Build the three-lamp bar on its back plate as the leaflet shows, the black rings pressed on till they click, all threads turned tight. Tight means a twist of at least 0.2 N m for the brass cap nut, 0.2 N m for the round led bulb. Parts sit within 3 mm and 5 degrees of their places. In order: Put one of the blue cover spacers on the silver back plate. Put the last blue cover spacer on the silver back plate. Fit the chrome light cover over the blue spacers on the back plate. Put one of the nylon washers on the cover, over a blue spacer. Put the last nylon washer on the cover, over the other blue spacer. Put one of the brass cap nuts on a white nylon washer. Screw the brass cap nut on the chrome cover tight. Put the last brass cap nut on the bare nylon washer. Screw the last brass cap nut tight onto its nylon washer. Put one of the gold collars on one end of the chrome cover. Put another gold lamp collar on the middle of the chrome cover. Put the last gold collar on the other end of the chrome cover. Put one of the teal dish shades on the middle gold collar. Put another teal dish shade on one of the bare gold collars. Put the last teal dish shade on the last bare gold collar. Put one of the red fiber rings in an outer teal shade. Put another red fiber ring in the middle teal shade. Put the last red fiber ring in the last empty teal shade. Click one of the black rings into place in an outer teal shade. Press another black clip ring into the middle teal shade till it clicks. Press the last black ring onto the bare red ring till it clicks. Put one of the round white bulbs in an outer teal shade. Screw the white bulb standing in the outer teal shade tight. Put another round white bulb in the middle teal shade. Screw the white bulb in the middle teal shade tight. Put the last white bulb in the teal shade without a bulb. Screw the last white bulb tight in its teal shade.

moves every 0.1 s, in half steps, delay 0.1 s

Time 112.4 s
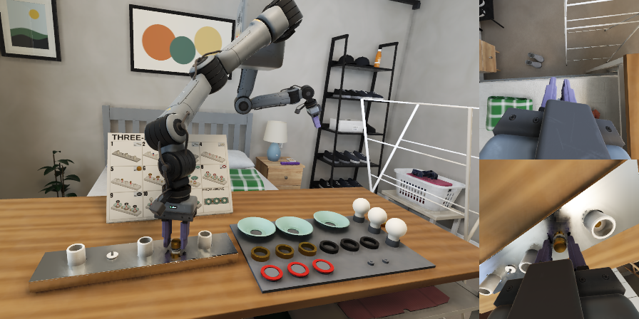C515 R466602404500600500600500492033e476493466 L620547646546587517505517402014e507523636

hold
hold
hold
hold
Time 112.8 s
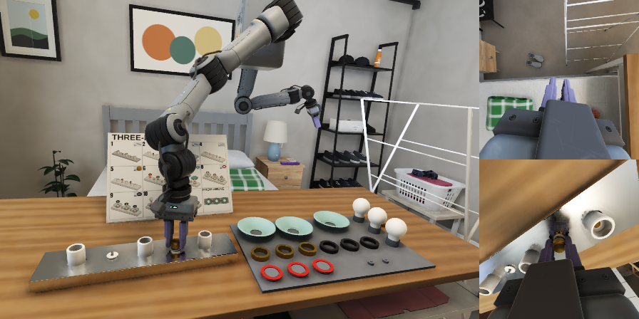C515 R466602404500600500600500493025e476493467 L620547646546587517505517402014e507523636

R497500500500508500500
R497500500500546500496
R497500500502586501500
R497500500502604501500
